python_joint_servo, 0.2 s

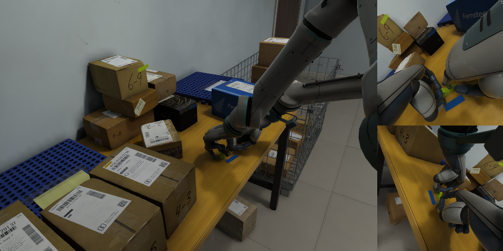R joints 80 -21 64 33 -30 -43 -41, 529 284 2, 0 9 -100, 9 99 9, 0, tips 33 78 94, 29 109 116, 5 29 74, -8 26 69, -19 29 64. L joints 124 -15 -25 115 -16 18 53, 504 365 10, 0 0 -100, -75 -67 0, 0, tips 18 -40 102, 20 -54 103, 7 -33 75, -12 -49 116, -16 -31 62. Torso joints 747. Camera -142 445 496, 87 2 -50, -1 -100 -6
right.servo_j([1.394, -0.370, 1.115, 0.576, -0.524, -0.759, -0.718])
right.gripper.move(0.000)
right.move_thumb(0.033, 0.078, 0.094)
right.move_index(0.029, 0.109, 0.116)
right.move_middle(0.005, 0.029, 0.074)
right.move_ring(-0.008, 0.026, 0.069)
right.move_little(-0.019, 0.029, 0.064)
left.servo_j([2.158, -0.261, -0.437, 2.006, -0.273, 0.315, 0.932])
left.gripper.move(0.000)
left.move_thumb(0.018, -0.040, 0.102)
left.move_index(0.020, -0.054, 0.103)
left.move_middle(0.007, -0.033, 0.075)
left.move_ring(-0.012, -0.049, 0.116)
left.move_little(-0.016, -0.031, 0.062)
torso.move(0.747)

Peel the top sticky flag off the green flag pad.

right.servo_j([1.410, -0.359, 1.110, 0.600, -0.525, -0.755, -0.706])
right.move_index(0.029, 0.108, 0.116)
right.move_middle(0.005, 0.028, 0.074)
right.move_ring(-0.008, 0.025, 0.070)
right.move_little(-0.018, 0.029, 0.064)
left.move_index(0.020, -0.053, 0.102)
left.move_middle(0.007, -0.033, 0.076)
